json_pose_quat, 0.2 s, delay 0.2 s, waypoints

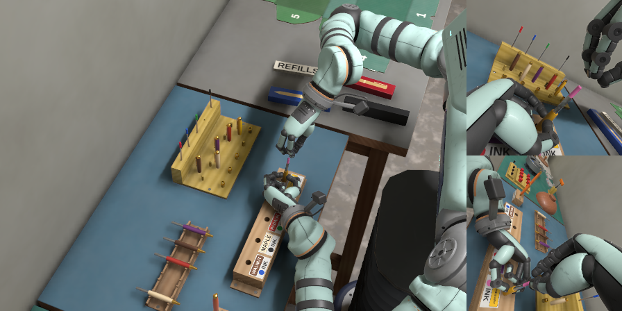R 398 -29 1002, 8 4 -100, 61 79 8, 1, tips 13 32 105, 18 45 105, 4 46 106. L 407 -32 914, -8 -97 -22, -99 6 9, 0, tips 14 -30 90, 15 -48 92, 6 -37 54. Base. Camera 319 777 1999, 15 -60 -78, -97 -24 0
{"right": {"position": [0.398, -0.029, 1.002], "rotation": [0.029, 0.324, 0.945, 0.032], "gripper": 0.001, "thumb": [0.013, 0.032, 0.105], "index": [0.018, 0.045, 0.105], "middle": [0.004, 0.046, 0.106]}, "left": {"position": [0.407, -0.032, 0.914], "rotation": [0.476, 0.556, -0.550, 0.401], "gripper": 0.000, "thumb": [0.014, -0.030, 0.090], "index": [0.015, -0.048, 0.092], "middle": [0.006, -0.037, 0.054]}, "base": [0.000, 0.000, 0.000]}

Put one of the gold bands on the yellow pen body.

{"right": {"position": [0.400, -0.028, 0.990], "rotation": [0.021, 0.324, 0.945, 0.027], "gripper": 0.000, "thumb": [0.013, 0.037, 0.102], "index": [0.018, 0.042, 0.105], "middle": [0.004, 0.042, 0.104]}, "left": {"position": [0.406, -0.031, 0.915], "rotation": [0.477, 0.556, -0.548, 0.402], "thumb": [0.015, -0.032, 0.090], "index": [0.016, -0.043, 0.089]}}
